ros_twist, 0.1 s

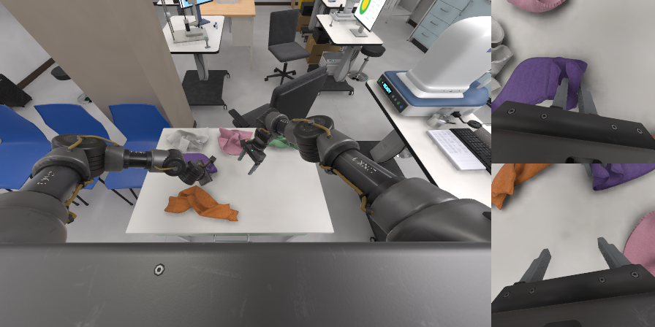R 552 1 850, -28 45 -85, 85 53 0, 88. L 527 190 821, 49 -9 -87, -78 -48 -39, 19. Base. Camera 119 0 1553, 53 0 -85, 0 -100 0

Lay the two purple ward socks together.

right_twist: {linear: {x: 0.000, y: 0.000, z: 0.000}, angular: {x: 0.00, y: 0.00, z: 0.00}}
right_gripper: {position: 0.088}
left_twist: {linear: {x: 0.007, y: 0.010, z: -0.004}, angular: {x: 0.14, y: -0.34, z: 0.01}}
left_gripper: {position: 0.013}
cmd_vel: {linear: {x: 0.000, y: 0.000}, angular: {z: 0.00}}
